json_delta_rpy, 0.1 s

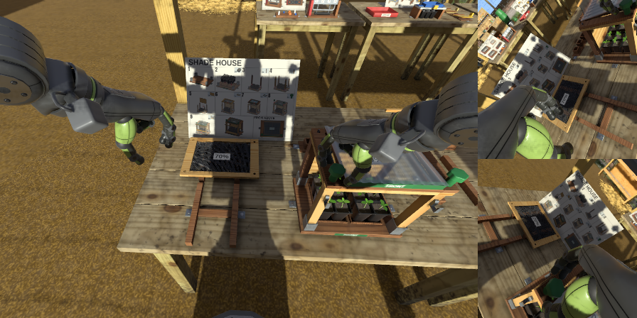R 385 -182 272, -2 -1 -100, 87 50 -3, 42, tips 15 18 125, 24 75 125, 6 75 125, -10 40 66, -22 39 59. L 383 176 318, 2 3 -100, -81 58 0, 44, tips 16 -17 124, 24 -76 125, 6 -76 125, -10 -40 66, -21 -39 60. Base. Head 2 48. Camera 100 3 608, 67 3 -74, 4 -100 0

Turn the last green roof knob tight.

{"right": {"position": {"x": -0.3, "y": 0.5, "z": -0.3}, "rotation": {"roll": 0.1, "pitch": 0.0, "yaw": 8.6}, "grip": 0.45}, "left": {"position": {"x": 0.4, "y": 0.3, "z": -0.2}}}
